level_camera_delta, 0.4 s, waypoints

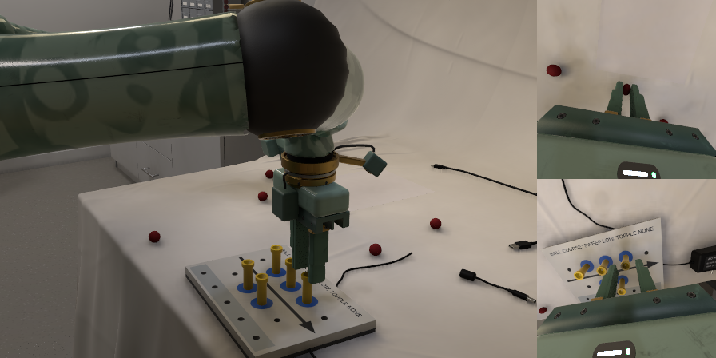R 52 355 662, 1 100 0, 45 0 -89, 32. L 55 393 1091, 24 96 12, 45 0 -89, 14. Base. Camera 1168, 0 34 94, 100 0 0

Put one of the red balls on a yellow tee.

R511479431500500501468 L498437458499500503498 B500500500
